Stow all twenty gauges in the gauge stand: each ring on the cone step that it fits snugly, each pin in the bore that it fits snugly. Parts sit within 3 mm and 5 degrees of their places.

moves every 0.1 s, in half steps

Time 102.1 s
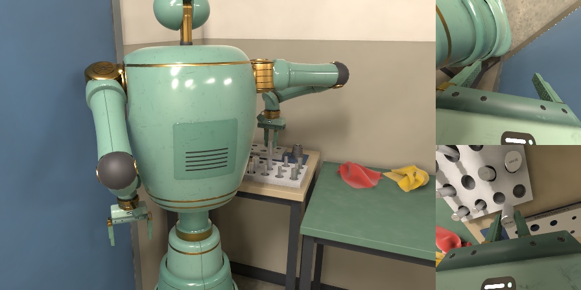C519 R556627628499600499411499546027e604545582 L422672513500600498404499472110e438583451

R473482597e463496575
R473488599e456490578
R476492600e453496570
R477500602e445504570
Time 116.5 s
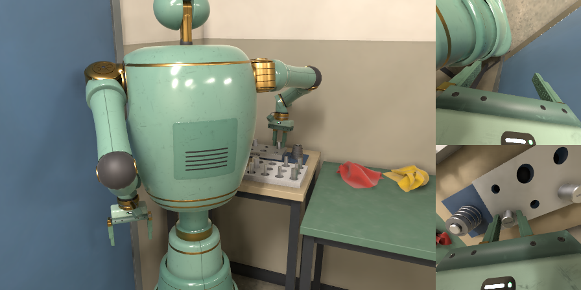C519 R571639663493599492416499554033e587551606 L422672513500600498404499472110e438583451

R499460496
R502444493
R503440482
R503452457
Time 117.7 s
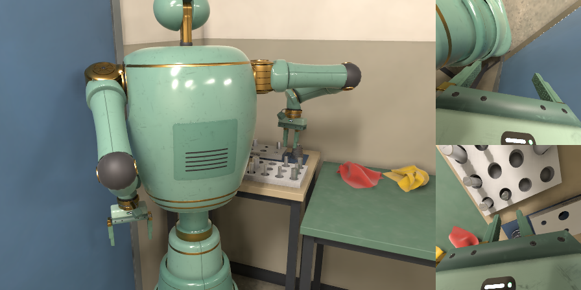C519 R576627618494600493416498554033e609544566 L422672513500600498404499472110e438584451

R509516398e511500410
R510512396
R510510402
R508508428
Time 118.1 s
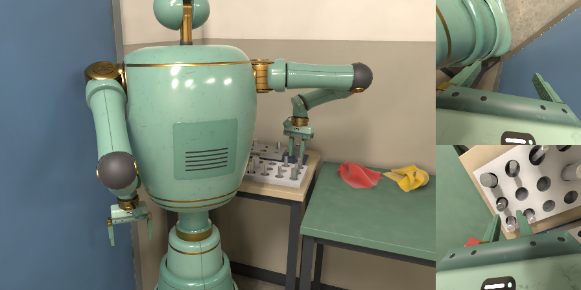C519 R578629597493600493416498554033e610542546 L422672513500600498404499472110e438583452

R505506456e496496461
R502502480
hold
hold
R500500500
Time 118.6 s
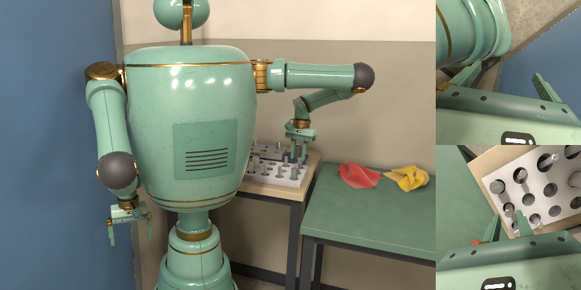C519 R579630593493599492416498554033e609542541 L422672513500600498404499472110e438583451

hold
hold
R500502500
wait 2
R502514499
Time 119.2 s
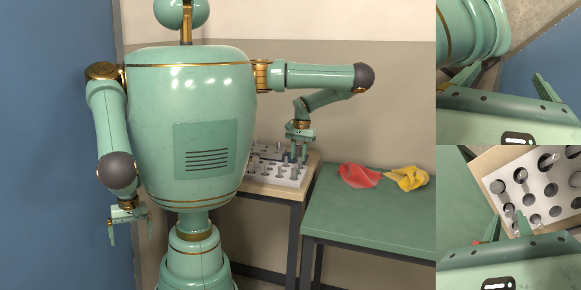C519 R579630593493599492416499554033e609542541 L422672513500600498404499472110e438583451

R502532499
R500542500
R499542503
R497530503
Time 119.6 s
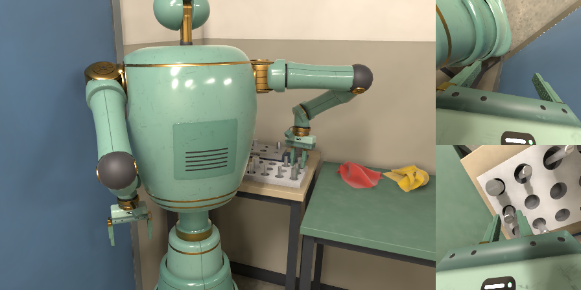C519 R579639593493599492416499554033e610543546 L422672513500600498404499472110e438583451

R496516501
R498506501
R500502500
hold
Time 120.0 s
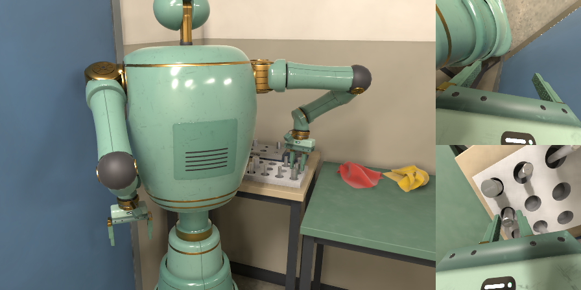C519 R579641593493599492416499554033e610544548 L422672513500600498404499472110e438583451

R500498500500500500466
hold
R499500498
hold
hold
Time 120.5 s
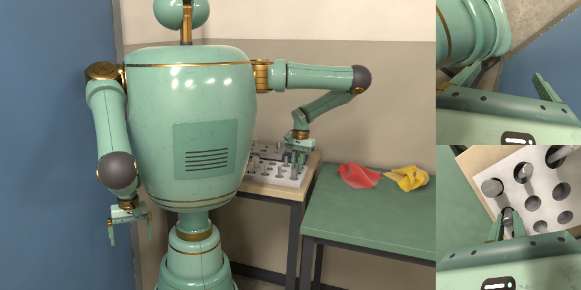C519 R579641593493599492416498554019e610544548 L422672513500600498404499472110e438583451

hold
R502482499
R502464499
R500450500
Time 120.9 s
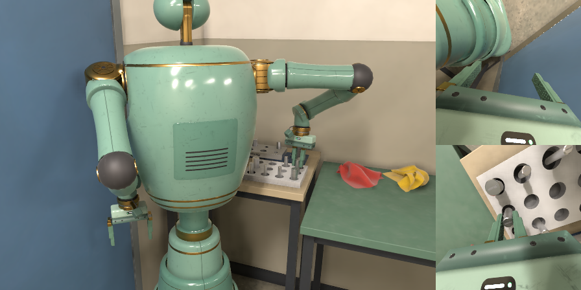C519 R579636593493599492416498554019e610542546 L422672513500600498404499472110e438583452

R497444505
R487446523e500496500
R474452542e502508527
R458458564
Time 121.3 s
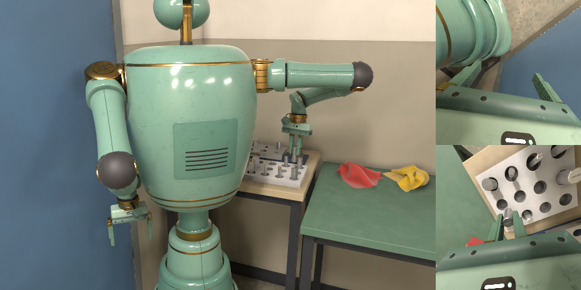C519 R575624599493599492416499554019e610541545 L422672513500600498404499472110e438583452

R448462578
R442468586
R438474588
R438484588
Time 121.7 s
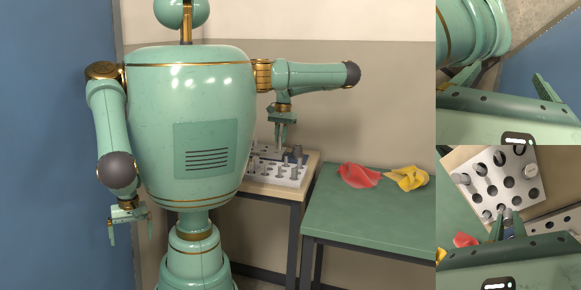C519 R562618618493599492416499554019e608543567 L422672513500600498404499472110e438583452

R439490585
R439496583
R439500585
R441504589
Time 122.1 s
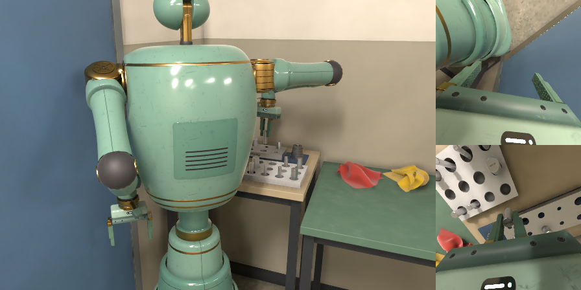C519 R549618636493599491416499554019e600544589 L422672513500600498404499472110e438583452

R442506593e441502589
R442510593e433500585
R441514591e425504581
R441516591
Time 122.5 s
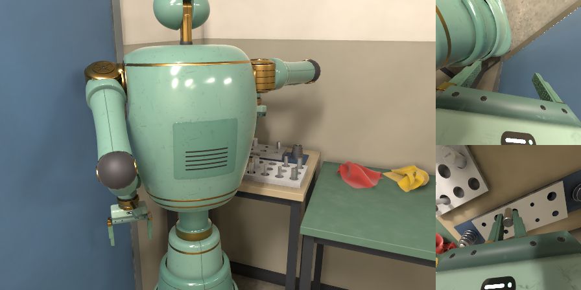C519 R536621656493599491416499554019e585545608 L422672513500600498404499472110e438583452

R439514591
R439518591
R442522593
R448524586
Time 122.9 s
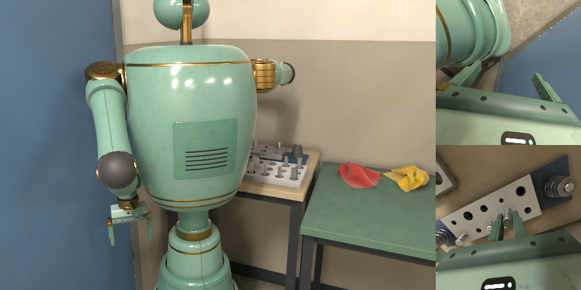C519 R522625676493599491416499554019e564549622 L422672513500600498404499472110e438583452

R457524573
R470524550
R483526526
R494524513
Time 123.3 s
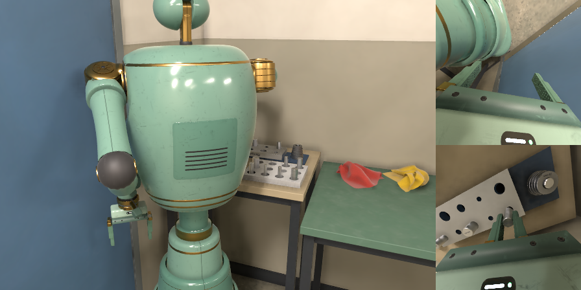C519 R516631685493599492416499554019e546554627 L422672513500600498404499472110e438583452

R502522506
R503514503
hold
hold
hold
